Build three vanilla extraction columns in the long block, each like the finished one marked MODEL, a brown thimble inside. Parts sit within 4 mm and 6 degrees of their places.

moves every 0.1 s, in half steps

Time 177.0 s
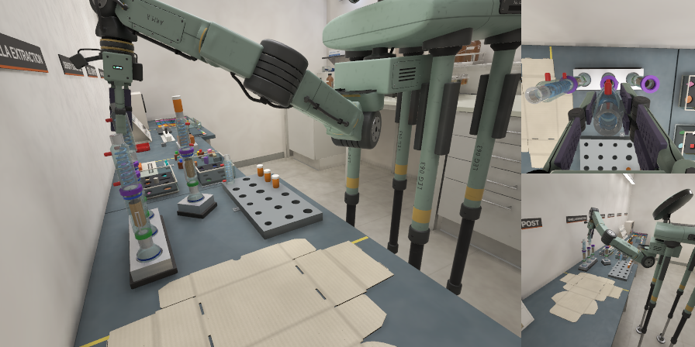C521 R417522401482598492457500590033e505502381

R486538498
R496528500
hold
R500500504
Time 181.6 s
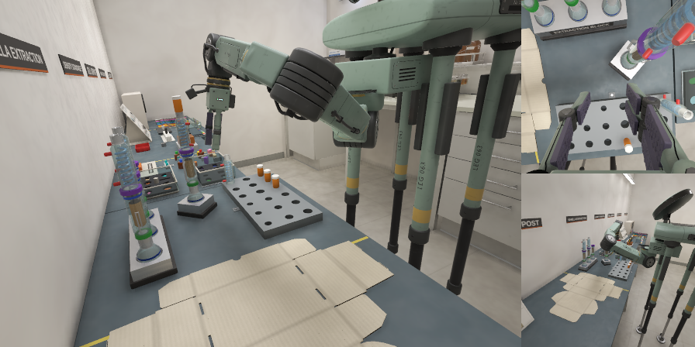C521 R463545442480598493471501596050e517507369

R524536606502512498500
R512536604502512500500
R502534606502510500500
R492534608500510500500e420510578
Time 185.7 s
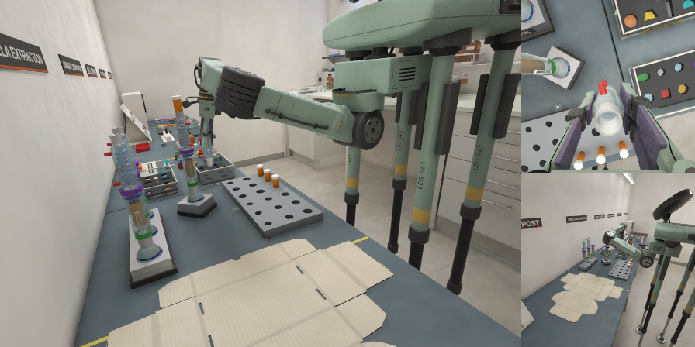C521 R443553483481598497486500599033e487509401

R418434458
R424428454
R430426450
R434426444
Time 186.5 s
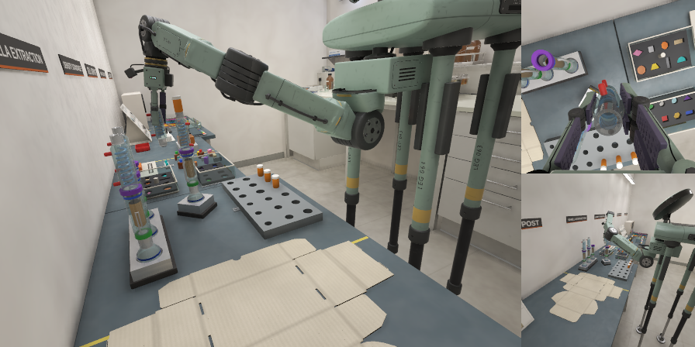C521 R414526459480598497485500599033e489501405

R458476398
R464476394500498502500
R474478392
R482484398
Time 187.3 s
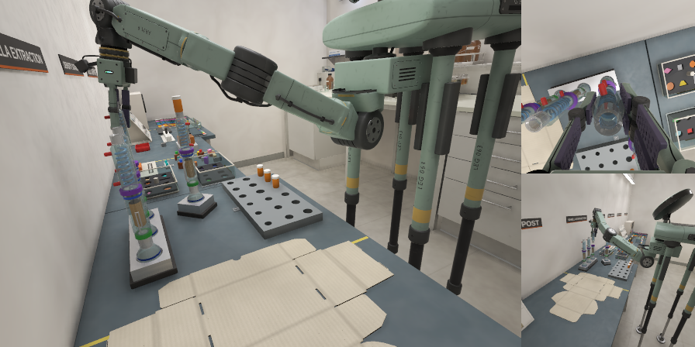C521 R405523424479598497484500599033e493502396

R500528500e498518486
hold
hold
hold
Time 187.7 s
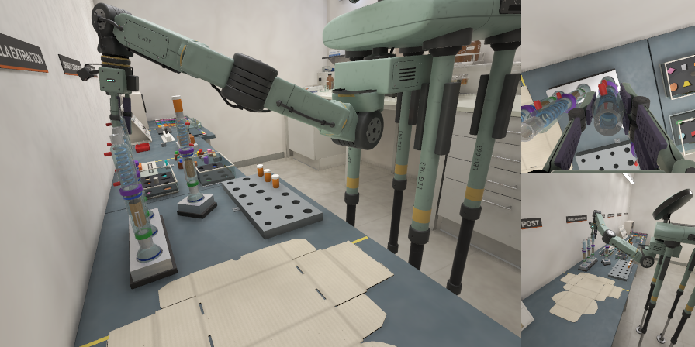C521 R405526424479598497484500599033e493505394

R500502500
R500504500
R500508500
R500510500
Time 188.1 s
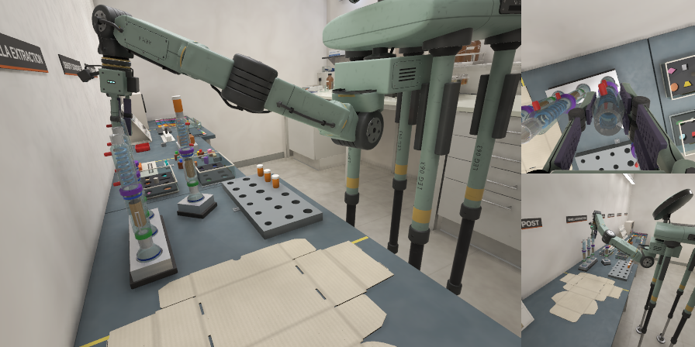C521 R405528424479598497484500599033e493505394

R500512500
R500510500
R500510500
R500508500
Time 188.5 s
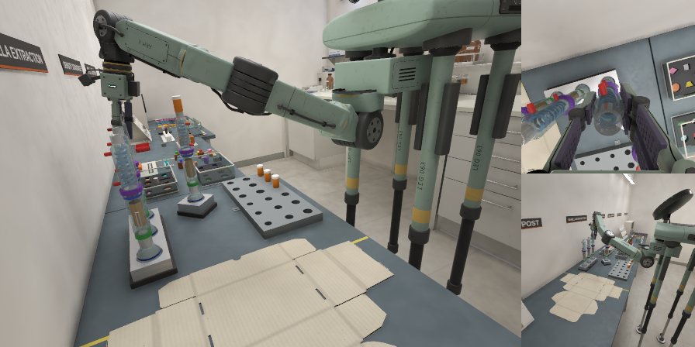C521 R404530424479598497484500599033e493506393

R500510500
R502510500
R502510500
R500510500
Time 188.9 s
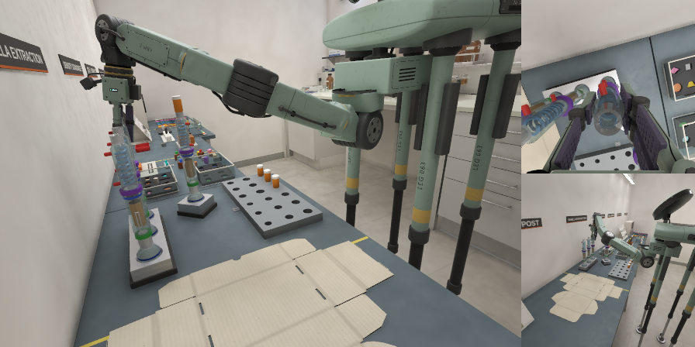C521 R405532424479598497484500599033e493507392

R500510500
R500510500
R500510500
R500506500
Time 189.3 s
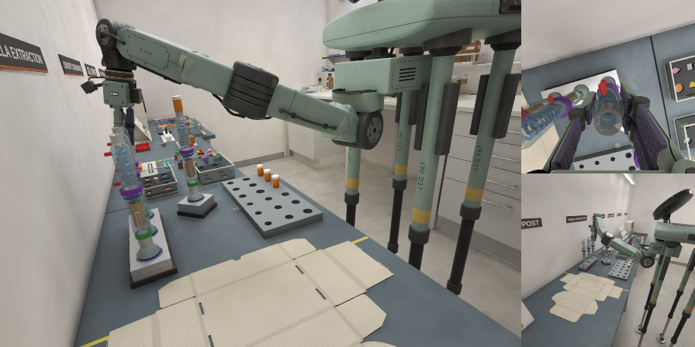C521 R405534424479598497484500599033e493508391

hold
hold
R500500500500500500512
hold
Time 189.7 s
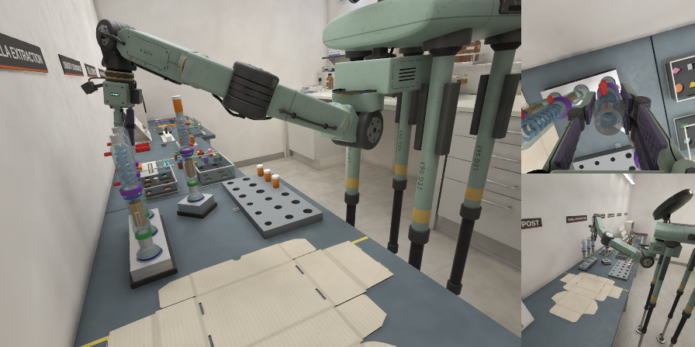C521 R405534424479598497484500599037e493508391

hold
hold
R500488500
R500466500
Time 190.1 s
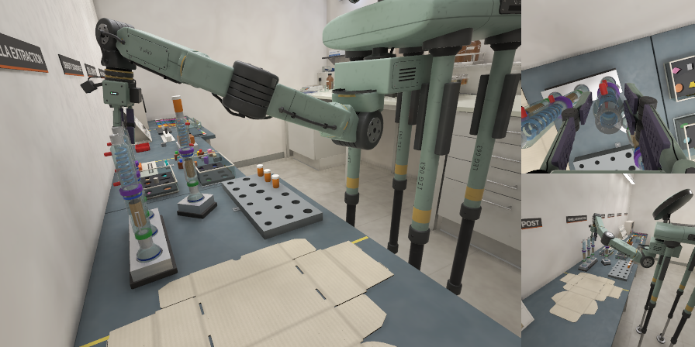C521 R405533424479598497484500599045e493508391

R500436500
R500410500
R504406502
R512422502500504500500
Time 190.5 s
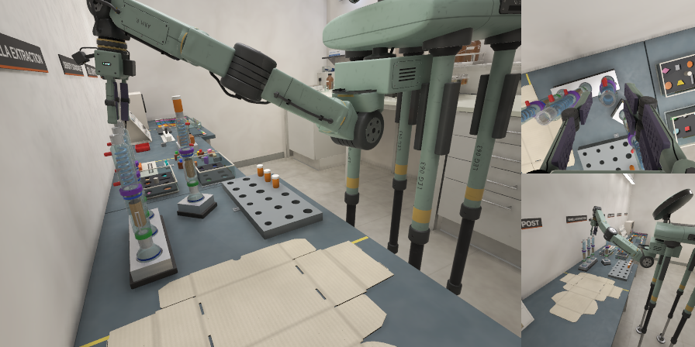C521 R405516424479598497484500599045e493500399

R524456498498514502496
R540492496498524502500
R556520494500532502500
R566534496500536502500
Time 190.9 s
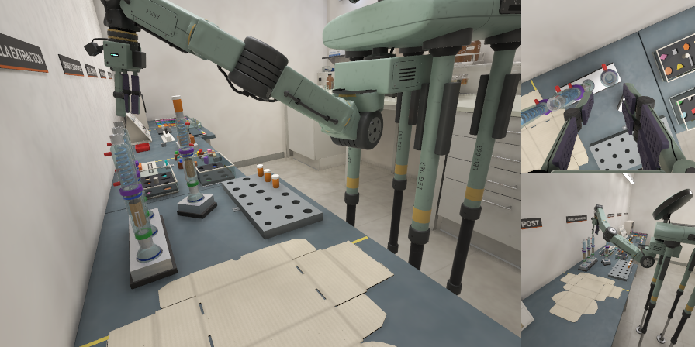C521 R414515423477597500502500600041e498499392

R570538498500540504500
R570540500502540504500
R570540502502540502500
R570540504502540502500
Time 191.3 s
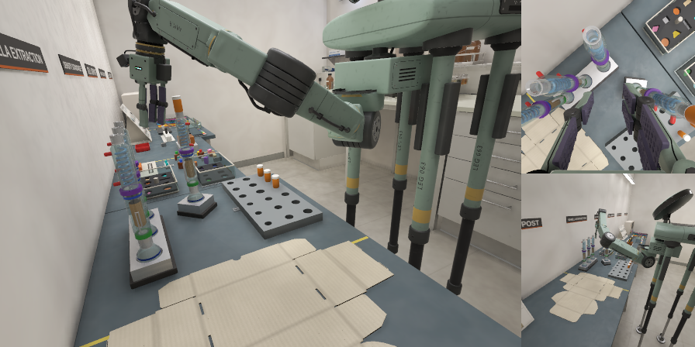C521 R427521423475597506526501596041e508506376

R568540508502542502500e534552446
R566540508504540502500e534550452
R564542510504540500500e544530458
R566542514502540500500e546524462
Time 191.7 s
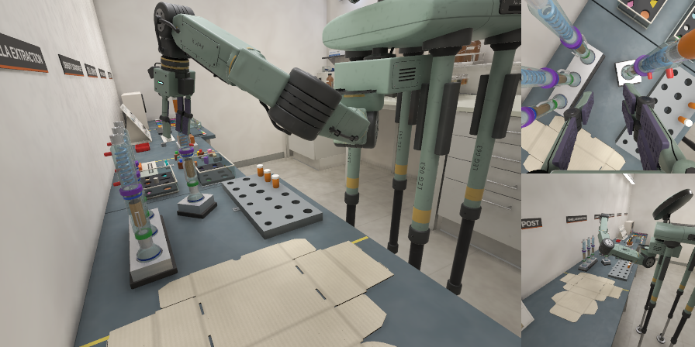C521 R442531425476596515555501583041e517514366

R566540518502540502500
R564540520504542502500
R562540520504542500500
R560538522504540500500
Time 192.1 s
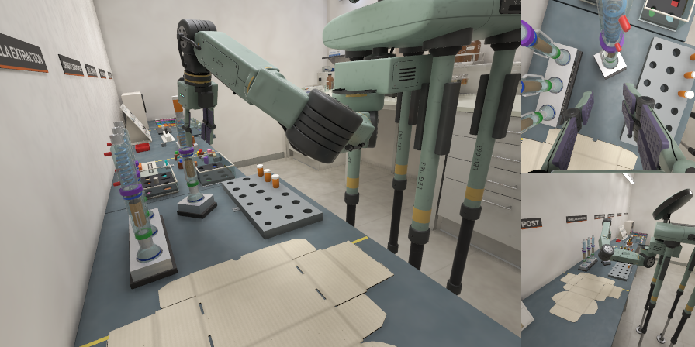C521 R455539429480595523577501564041e523522359

R558540524504540500500
R558540526504540500500
R558540530504540500500
R558540532504540500500
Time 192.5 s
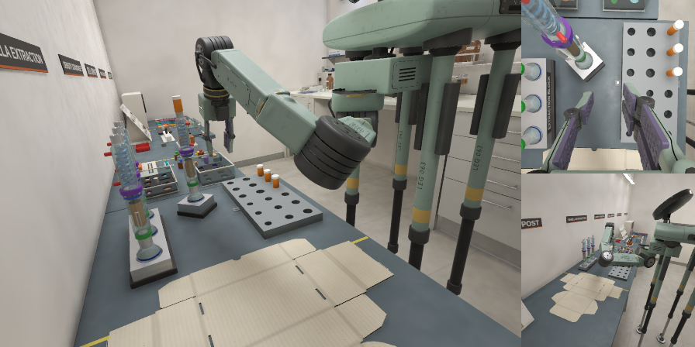C521 R467547435487594531592500539041e525533356

R556538534504540500500
R554538536504540500500
R552538538504540500500
R552540540504540500500
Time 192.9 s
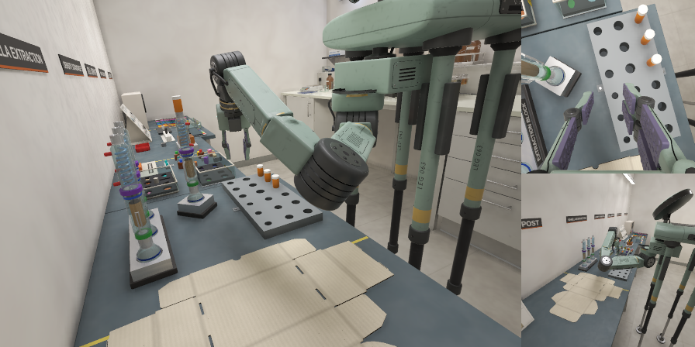C521 R477554441494593535599500516041e525542356

R552540542504542500500
R550538544504540498500
R550538546504540498500
R550538550504540498500
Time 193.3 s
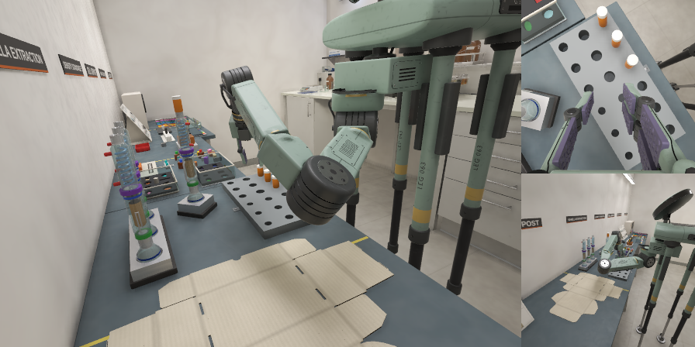C521 R489563452506592538599500483041e521550358

R548540552504540498500
R544538552504540498500
R544538554504540498500
R546538556504540498500
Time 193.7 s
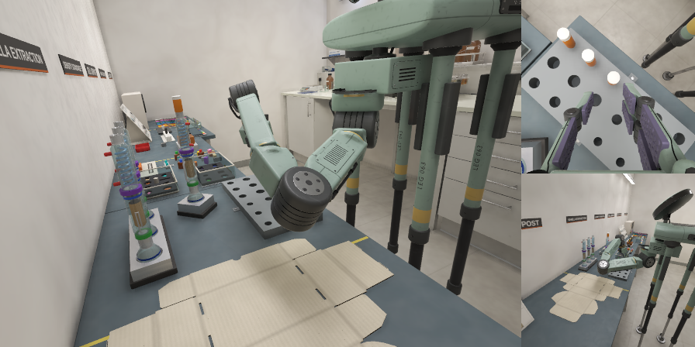C521 R498571463518591536590500455041e513557364

R538532548504534498500
R530526538502526500500
R518516524502516500500
R508506510
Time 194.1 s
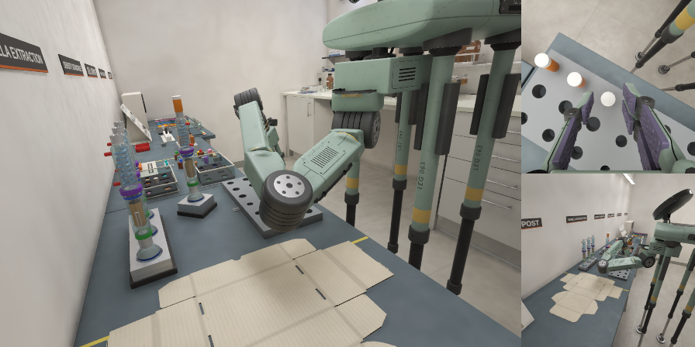C521 R504576470524591534581500442041e506560370

R502500502
R500500500500500500500
hold
R500510500
R500528502
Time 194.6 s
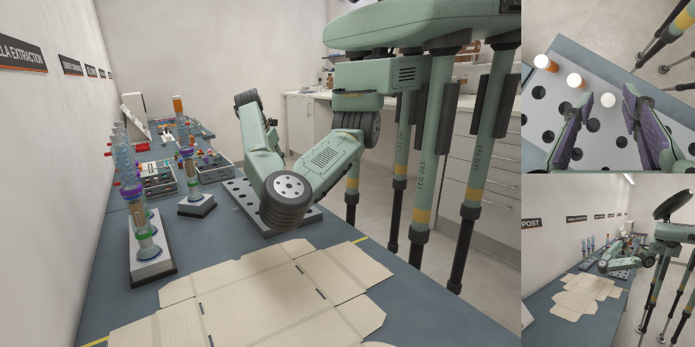C521 R504576470525591534581500441041e506561370

R500544504
R500552502
R500550500
R500538500
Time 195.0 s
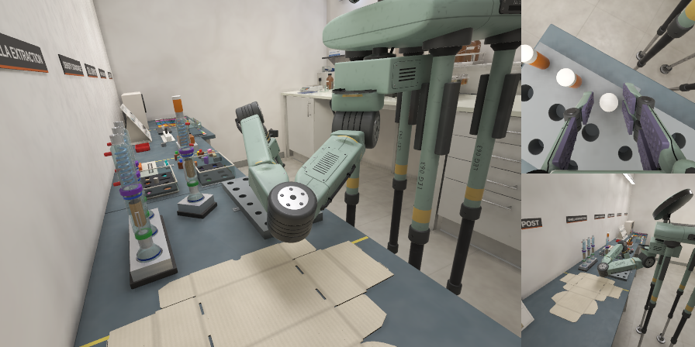C521 R504586470525591534581500441041e509567369

R500522500
Re504512500
hold
R500500500
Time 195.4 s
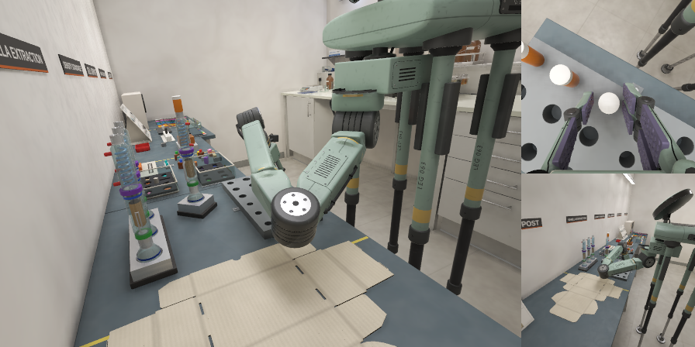C521 R504589470525591534581500441041e511570369

R500500500500500500479
hold
hold
hold
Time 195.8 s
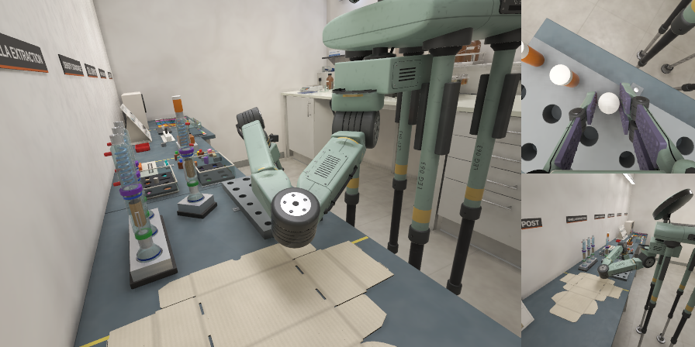C521 R504589470525591535581500441028e511570369

hold
hold
hold
hold
R500478500
